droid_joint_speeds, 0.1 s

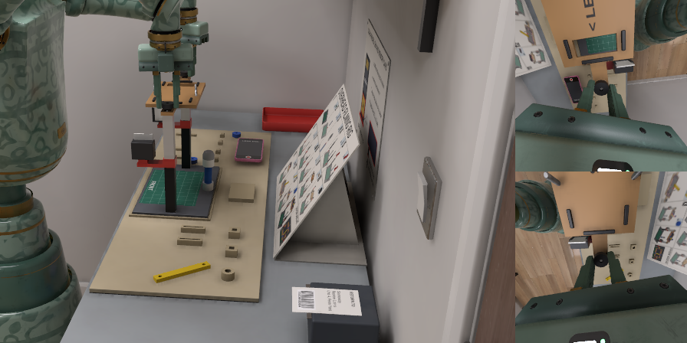R joints 141 19 -135 113 142 -63 163, 418 -111 277, 3 0 -100, 99 16 3, 25. L joints 81 35 -63 115 143 -145 -158, 419 147 276, 3 0 -100, -93 36 -3, 25. Torso joints 357. Base. Camera 655 -1549 741, -3 92 -39, 100 5 4

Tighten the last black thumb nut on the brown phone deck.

[0.01, 0.04, 0.00, 0.04, -0.04, 0.06, 0.04, 0.83, -0.01, 0.00, -0.02, 0.02, 0.00, -0.01, -0.05, 0.83, 0.000, 0.000, 0.000, 0.00]
